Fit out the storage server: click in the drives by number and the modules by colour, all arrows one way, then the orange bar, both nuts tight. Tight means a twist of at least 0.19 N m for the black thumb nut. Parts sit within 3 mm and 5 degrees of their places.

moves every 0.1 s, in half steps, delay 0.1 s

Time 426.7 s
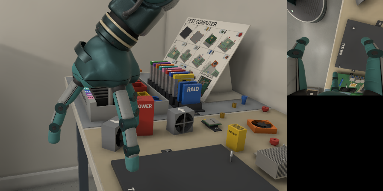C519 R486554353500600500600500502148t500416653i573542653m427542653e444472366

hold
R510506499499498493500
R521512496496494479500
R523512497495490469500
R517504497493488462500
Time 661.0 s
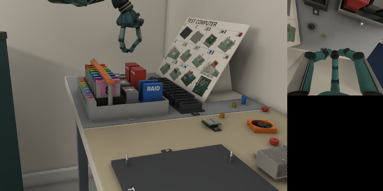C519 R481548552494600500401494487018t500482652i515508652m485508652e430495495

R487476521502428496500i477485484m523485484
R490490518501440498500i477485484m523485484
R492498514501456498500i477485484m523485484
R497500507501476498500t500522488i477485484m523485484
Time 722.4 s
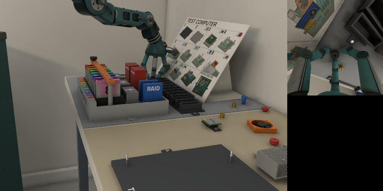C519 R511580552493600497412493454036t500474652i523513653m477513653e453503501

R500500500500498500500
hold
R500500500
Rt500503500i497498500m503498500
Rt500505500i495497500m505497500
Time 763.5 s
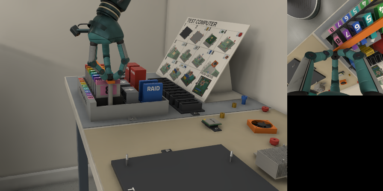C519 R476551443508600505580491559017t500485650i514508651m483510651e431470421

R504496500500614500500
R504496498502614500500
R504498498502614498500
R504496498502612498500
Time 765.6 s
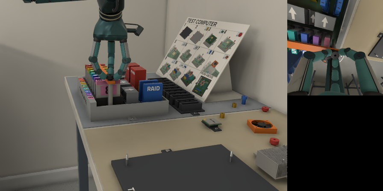C519 R477550443500600491507492401023t500481652i517510652m482510652e417489406

Rt500494500i505503499m496502500
Ri505503500
Rt500497501i503502501
hold
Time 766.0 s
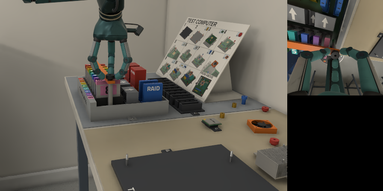C519 R477550443500600492506492401033t500475652i522512651m478512652e417489406

hold
R498474500t500493500i505503500m494503500
R494448497t500486500i510506500m489506500
R479434488t500483500i514508500m485508500
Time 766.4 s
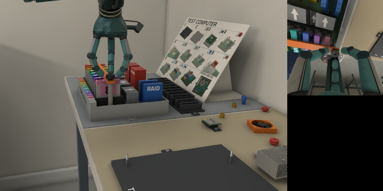C519 R477547443500600492506492401042t500470652i525515652m475514652e417489406

R462432480t500484500i515509500m485509500
R447440472
R439454467498500500500
R449468472
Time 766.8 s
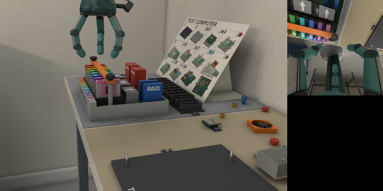C519 R468533438501600492506492401078t500452652i541524652m460523652e411493403

R464478482
R483490492
R496498498
R500500500
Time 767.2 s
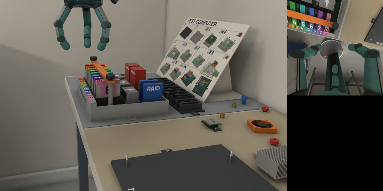C519 R461529435501600491506491401080t500452652i542524652m458524652e406497401

hold
R497500506500498500500t500503500i498499500m502499500
R487500527502482502500t500508500i493496500m507496500
R474500554502464502500t500512500i490494500m510494500
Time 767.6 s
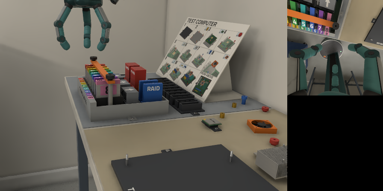C519 R461529436501600491508491401078t500453652i541524652m459524652e406497401

R466500579502448500500t500512500i490494500m510494500
R458500594502438500500t500512500i490494500m510494500
R453500600504438500500t500511500i490494500m510494500
R453500598506440499500t500505499i494496499m506497499
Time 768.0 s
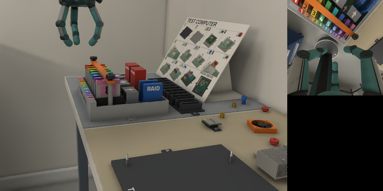C519 R453529454503600493547492412049t500469653i529517652m471517652e407494408

R454500596506442497500t500517493i478487490m521488490
R454502596507446495500t500501500i498499500m502499500
R456516594502444496500t500508498i490494497m509495497
R461530586498442500500t500493504i508505505m492504505
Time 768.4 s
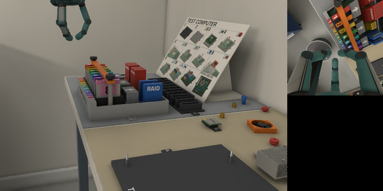C519 R443530475508600499579493439023t500479650i517510649m483510649e406490420

R473540562494452503500t500495502i506503503
R488544533494466503500
R497528510498484502500
hold
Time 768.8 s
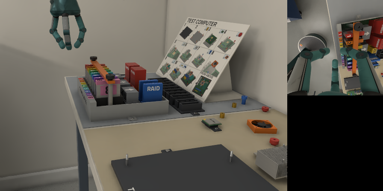C519 R438539486507600497594493468034t500474652i522513653m478513652e408483431

hold
R500500498500500500500
hold
R500500502
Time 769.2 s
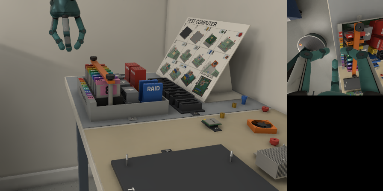C519 R438539486507600498595493468035t500474652i522513653m478513653e408483432

B501500500
B510500500
B524500500
B539500500
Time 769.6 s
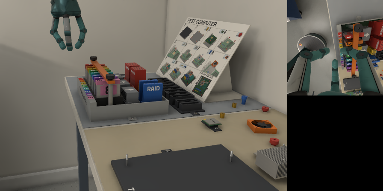C519 R439538487507600498595493468035t500474652i522513653m478513653e409483433

B547500500
B548500500
B539500500
B525500500
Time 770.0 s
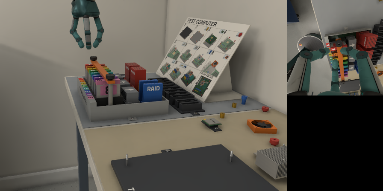C519 R453540504506600497595493468035t500474652i522513653m478513653e420483447

hold
hold
hold
hold
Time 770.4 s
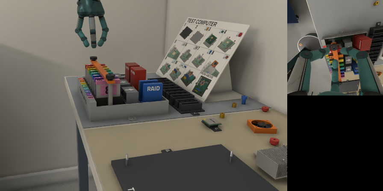C519 R454538506507600498595493468035t500474652i522513653m477513653e425482452

hold
hold
hold
hold
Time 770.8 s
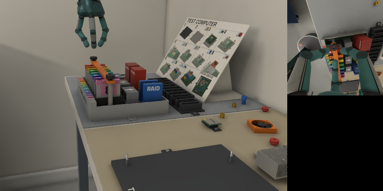C519 R455539507507600497595493468035t500474652i522513653m477513653e424483452

hold
hold
R500528500
R500554500
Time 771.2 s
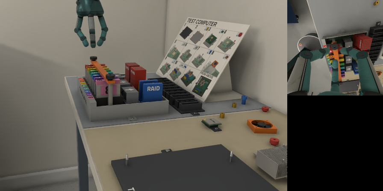C519 R454539506507600498595493468035t500474652i522513653m477513653e424483452

R500556498
R500542498
R498522498
hold
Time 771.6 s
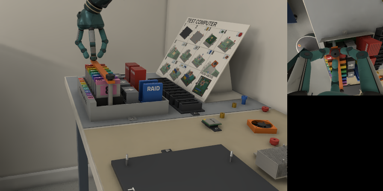C519 R454550506507600497595493468035t500474652i522513653m477513653e424483452

hold
hold
hold
R500500500t500503500i497498500m503499500
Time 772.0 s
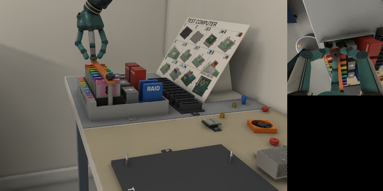C519 R454550506507600497595493468035t500474652i522513653m477513653e424483452

Rt500508500i495497500m507496500
Rt500510500m505497500
Rt500505500i495497500m505497500
Rt500500499i498499499m501499499
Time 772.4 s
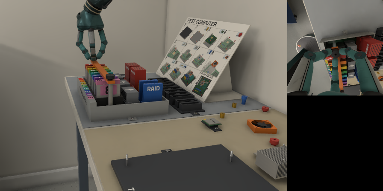C519 R454550506507600498595493468024t500481653i519511653m483510653e424483452

Rt500514493i481489489m518490490
Rt500526484i467481475m531482476
Rt500534477i459477463m538478465
Rt500529482i465480471m533481473
Rt500527484i467481474m530483477
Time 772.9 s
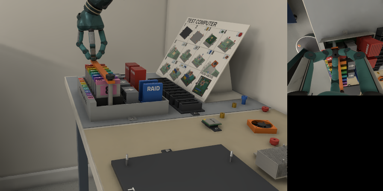C519 R454550506507600497594493468018t500483651i516510652m487508651e424483452

Rt500530481i463479469m533481472
Rt500533477i460477463m537479466
Rt500534476i459476461m538478464
R500498500500502500500
R500498500500504500500i459476461
R500498502500508500500t500534475
R500498502500516500500
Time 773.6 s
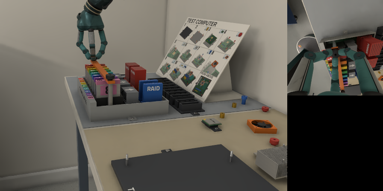C519 R454550506506600497594493466017t500483651i516509652m487508650e424483452

R500498502502538500500t500530481i463478468m534480472
R502498502502560498500t500527483i464479470m532482474
R504498500500570498500t500529480i460476464m535480469
R504498500500568500500t500532477i457475458m538478464
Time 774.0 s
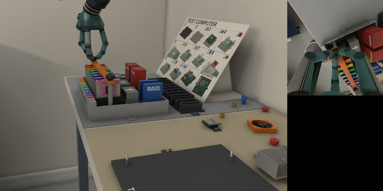C519 R453550506506600496578493438017t500485650i518510652m487507650e422486449

R504498498500544500500i457474458
Rt500531478i457475459m537479466
R504508496500506500500i460477462m537479463
hold
